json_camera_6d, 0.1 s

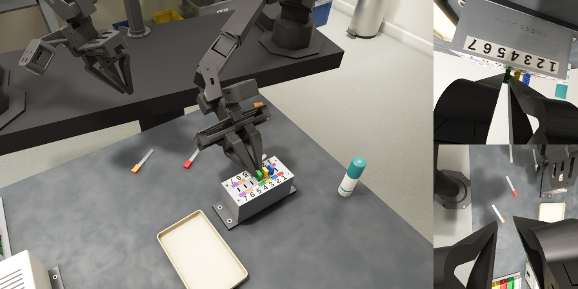R -174 -103 580, 36 72 59, 70 21 -68, 24. L 72 46 564, 46 87 -17, 85 -38 36, 6. Camera 534, -1 -68 -74
{"right": {"position": [-0.174, -0.103, 0.580], "rotation": [0.615, -0.659, 0.433, 0.704, 0.211, -0.678], "gripper": 0.024}, "left": {"position": [0.072, 0.046, 0.564], "rotation": [-0.246, 0.313, 0.917, 0.852, -0.382, 0.358], "gripper": 0.006}}

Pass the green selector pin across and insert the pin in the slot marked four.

{"right": {"position": [-0.173, -0.103, 0.580], "rotation": [0.615, -0.659, 0.433, 0.704, 0.212, -0.678], "gripper": 0.024}, "left": {"position": [0.072, 0.046, 0.565], "rotation": [-0.245, 0.313, 0.918, 0.852, -0.382, 0.358], "gripper": 0.021}}
